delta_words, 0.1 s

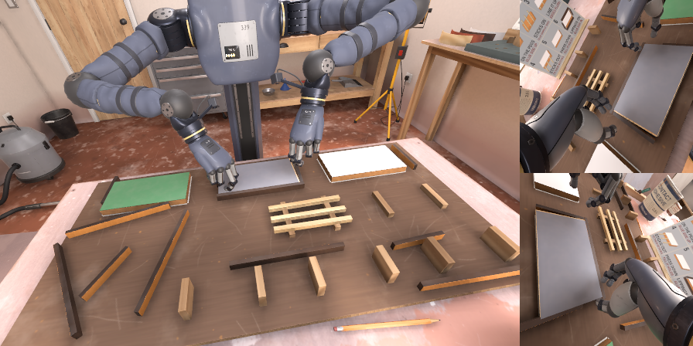R -131 415 488, -11 99 7, 82 12 -55, 31, tips 15 24 124, 24 70 125, 6 70 125, -10 40 66, -21 39 60. L 88 375 537, 9 98 20, 40 -22 89, 31, tips 15 -24 125, 24 -70 125, 6 -70 126, -10 -40 66, -22 -39 60. Base. Camera 482, -4 63 78, 100 6 0

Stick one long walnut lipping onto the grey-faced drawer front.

R left 2 away 3 tipnear 2 ccw 9 tipright 3 close 1t500500500i500500500m500499500r500500500l500500499 L left 34 down 10 near 13 tipaway 3 ccw 9 tipright 1 close 1t500500500i500500500m500500500r500500499l500500500 B500500500
